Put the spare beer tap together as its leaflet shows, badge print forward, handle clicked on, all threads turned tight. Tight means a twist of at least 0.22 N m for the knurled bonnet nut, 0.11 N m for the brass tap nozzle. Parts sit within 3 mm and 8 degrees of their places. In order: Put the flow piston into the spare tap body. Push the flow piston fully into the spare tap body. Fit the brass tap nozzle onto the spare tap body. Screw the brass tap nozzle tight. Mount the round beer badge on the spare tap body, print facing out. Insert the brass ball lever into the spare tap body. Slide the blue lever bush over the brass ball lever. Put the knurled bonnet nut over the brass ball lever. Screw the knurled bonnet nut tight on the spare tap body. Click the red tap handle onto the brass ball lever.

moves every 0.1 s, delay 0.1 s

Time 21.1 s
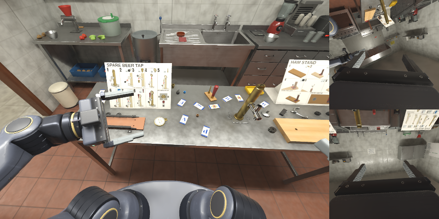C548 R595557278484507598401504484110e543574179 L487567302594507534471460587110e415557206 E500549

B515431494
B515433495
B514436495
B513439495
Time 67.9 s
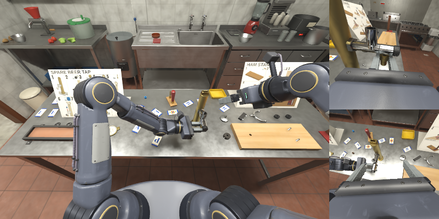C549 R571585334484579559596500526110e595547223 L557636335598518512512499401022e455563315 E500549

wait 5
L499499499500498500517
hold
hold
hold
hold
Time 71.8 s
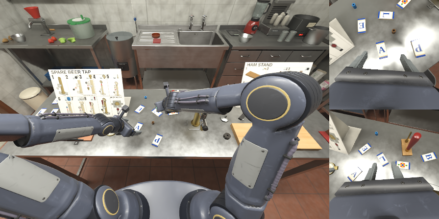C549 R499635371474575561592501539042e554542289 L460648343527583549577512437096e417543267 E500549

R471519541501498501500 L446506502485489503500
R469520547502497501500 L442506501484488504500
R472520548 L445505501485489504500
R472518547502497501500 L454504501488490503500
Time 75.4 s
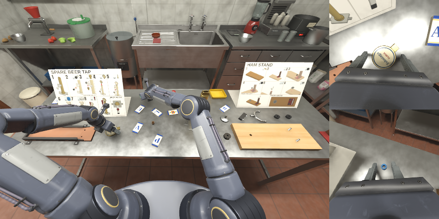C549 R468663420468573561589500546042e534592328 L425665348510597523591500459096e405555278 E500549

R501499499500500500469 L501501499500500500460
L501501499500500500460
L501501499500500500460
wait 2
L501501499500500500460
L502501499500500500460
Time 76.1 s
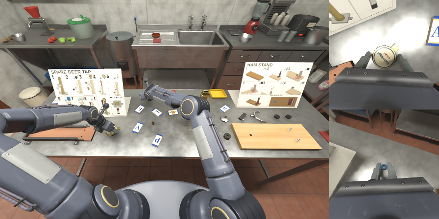C549 R468663420468573561589500546016e534592328 L425665348510597523591500459071e405555278 E500549

L502501499500500500490
R501499499500500500495 L502501499500500500490
L501501499500500500490
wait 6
R500494499
R501486498
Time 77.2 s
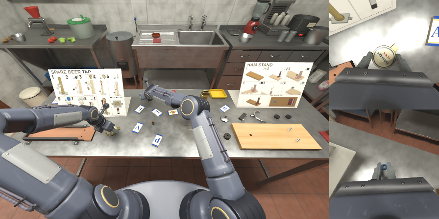C549 R468663420468573561589500546015e534593328 L425665348510597523591500460070e405555278 E500549

R505473496
R510463493
R515454490
R519448487499501500500 L501500499
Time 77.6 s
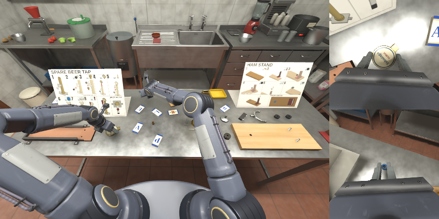C549 R470653419468573561589500546015e537586326 L425665348510597523591500460070e405555278 E500549

R521447485 L502495499
R522444484499501500500e525468484 L503489498500501501500
R523444484e525471484 L508479494502503503500
R523444484499501499500e522474483 L516472489504506506500
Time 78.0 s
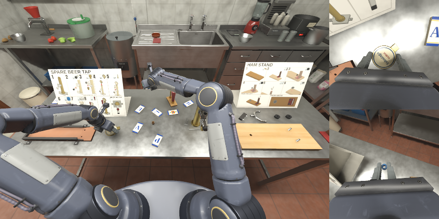C549 R478630413469573560589501545015e547570319 L425664347510597522591500459070e406554277 E500549

R523444484 L527469482507510512500
R523445484 L537471476509513516500
R523444485499501500500 L543471472511516518500
R523446485 L545471472512517518500
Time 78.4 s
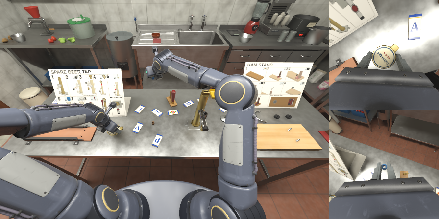C549 R488607407470574560590500544015e556559311 L436652341498595531583519448070e417544268 E500549

R526451482 L547470478512517519500
R531461478499501499500 L548470487511516519500
R539472474 L552468496511517519500
R545482469499501500500 L554467501512517519500
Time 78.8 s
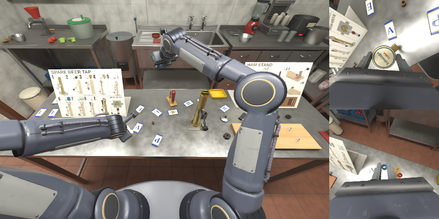C549 R500585398472575559590500543015e566549300 L458638332481584551556552435070e425539262 E500549

R549488466 L555466504512517519500
R549490466499501500500 L555467504512517519500e524505543
R550491465 L555466505512517519500e531506542
R549491466499500499500 L554467505512516518500
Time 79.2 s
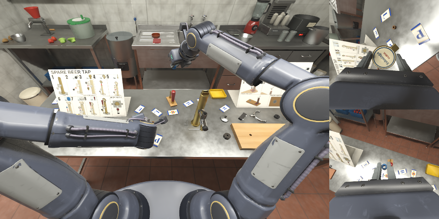C549 R519581386472575560591501542015e578543286 L478625334475569568525572436070e432539275 E500549

R550491465499501499500 L556465504512517519500
R549491465498501499500 L555466504512517519500
R549491465 L555466504512517519500
R548491466 L555466505512517519500
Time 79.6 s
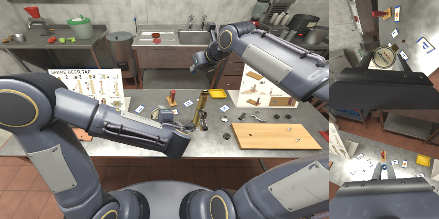C549 R540577372474576559591500541015e585539265 L502611336478549584488584447070e448541287 E500549

R548492466499501500500 L554467510512517519500
R548493466 L553468515512517519500e529507508
R548498466499501499500 L551469523513517519500e523508509
R547504466 L549470530513518518500
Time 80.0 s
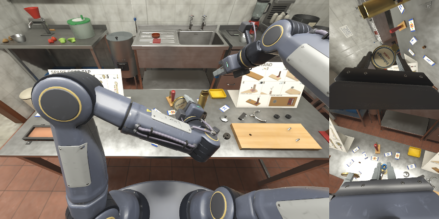C549 R561574358474577558592501540015e583537246 L525597341489529595453583469070e463544291 E500549

R546511467499501499500 L546472532512517518500
R546517466 L545474532511517518500
R543519469498500499500 L536483525509514514500
R540518471 L526493519507510510500
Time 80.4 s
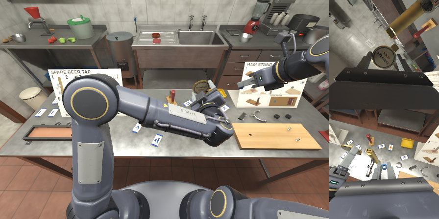C549 R581578344475578558592500539015e577537234 L546585354507512599428569497070e470547294 E500549

R529513478499501499500 L513501511504506506500
R518508484 L504505504
R509503491
L498501499
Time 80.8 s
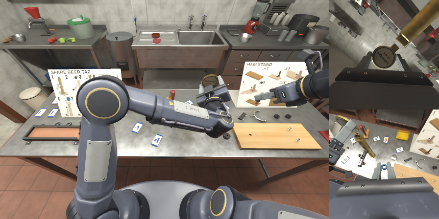C549 R595584335476579557592500538015e574537230 L554584359516506599421561509070e473549296 E500549

hold
L499500500
hold
hold
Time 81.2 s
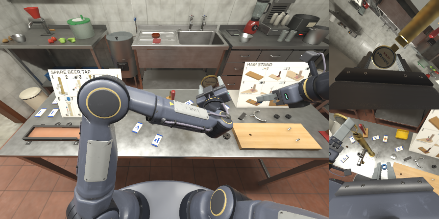C549 R596585334476579557593500538015e575537230 L554585360516507599421561509070e473549296 E500549

R498499499 L498499498
R497499499 L497499498
hold
L498499499
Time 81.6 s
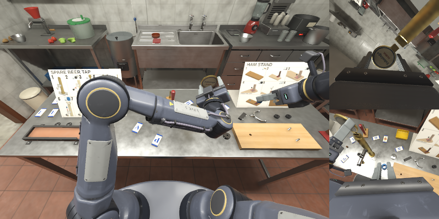C549 R595585334477579557593500538015e575537230 L553585359516507599421561509070e473549296 E500549

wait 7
L498500499500500499500
L499501499500501498500
L499502499500501497500
L499503499
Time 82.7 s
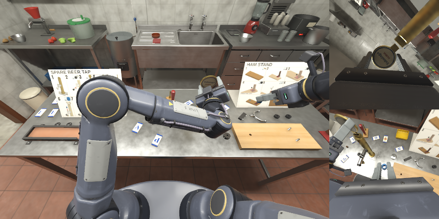C549 R595585334477579557593500538015e574537230 L553585360516507598422562509070e473549296 E500549

L499503498
L500502497
L500500496
L500499496
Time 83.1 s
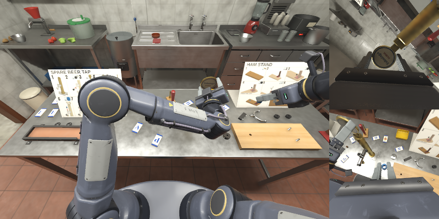C549 R595585334476579557593500538015e575537230 L554587359517506598423563509070e473549297 E500549

L501499496500500500500
L501499495
L500500496
hold
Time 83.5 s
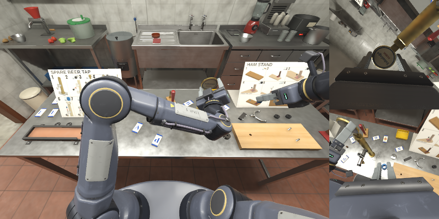C549 R595585334477579557593500538015e575537230 L554587359516506598423563509070e474549296 E500549

L499501499
L498502500498500499500
L497503501496500498500e496502505
L497504503494500497500
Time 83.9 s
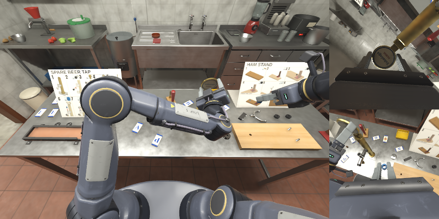C549 R595585334477579557593500538015e575537230 L554587359517507598424564509070e473549297 E500549

L496505504492500497500
L496506504490499496500
L497505502493499497500
L498505500
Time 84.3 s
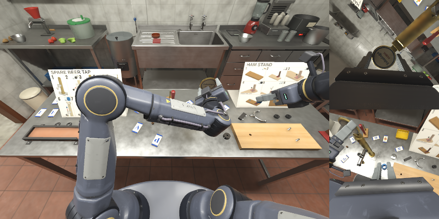C549 R595585334476579557593500538015e575537230 L553589360517516597426568502070e471550298 E500549

L498503499499500499500
L498501499
L498500499500500500500
hold
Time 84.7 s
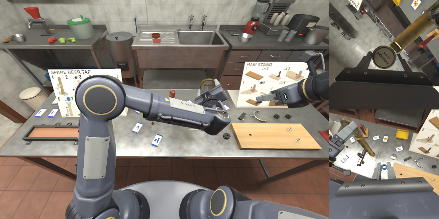C549 R595585334476579557593500538015e575537230 L553591361518518597427569500070e471550299 E500549

hold
L498500499500500500520
hold
hold
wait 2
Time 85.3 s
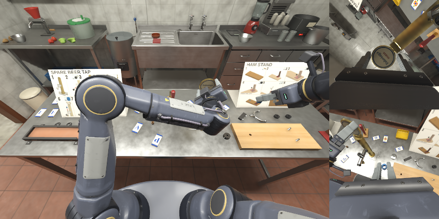C549 R595585334477579557593500538015e575537230 L553591361518518597427569500084e470550299 E500549

hold
hold
hold
L498498494500500500460
L496496488500500500460
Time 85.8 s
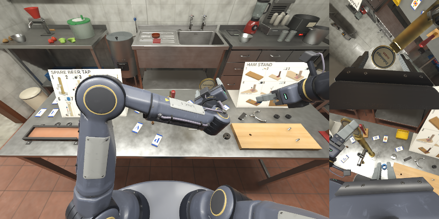C549 R595585334476579557593500538015e575537230 L553591360517518597427569500090e470550298 E500549

L493494480499499499460
L487492477498499497500
L476491485494497494500
L463489497490495490460
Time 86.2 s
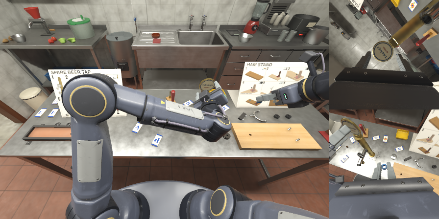C549 R595585334476579557592500538015e574537230 L549588353517520596429571498069e468547295 E500549

L452487508487494486471e452490488
L446486514485493484500e447491485
L443486518483492483500
L445487518483492483500
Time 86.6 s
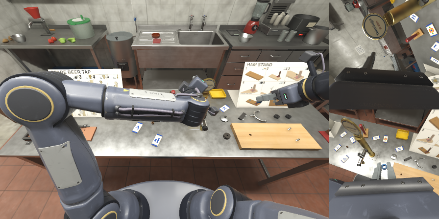C549 R595585334476579557592500538015e575537230 L529583357514536592447581476046e449543289 E500549

L449492521484492483500
L452497527484492483500
L458507534483493483500
L462514540483492483500
